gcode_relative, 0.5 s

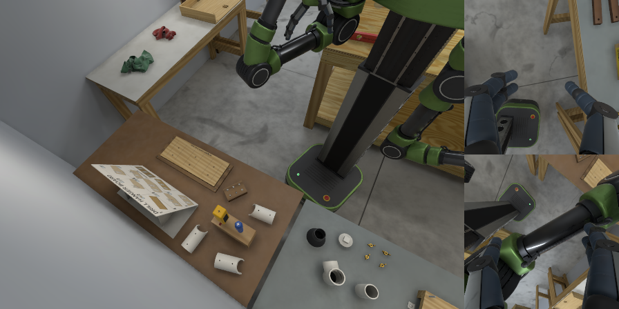R 252 -213 1437, 6 1 -100, 81 -59 5, 126, tips 0 -75 146, 12 74 147, -12 74 147. L 130 611 963, 5 37 -93, 100 2 6, 76, tips 0 47 146, 12 -46 147, -12 -46 147. Base. Camera 905 214 1907, -26 -45 -86, -75 65 -11

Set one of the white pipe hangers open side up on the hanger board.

T1 G91 G1 X1.6 Y-1.9 Z-0.6 A0.1 B0.0 C0.0 S126.1
T2 G91 G1 X1.4 Y-1.2 Z0.8 A0.1 B0.1 C0.0 S75.7
M100 (base) 59.6 -112.2 -1.0
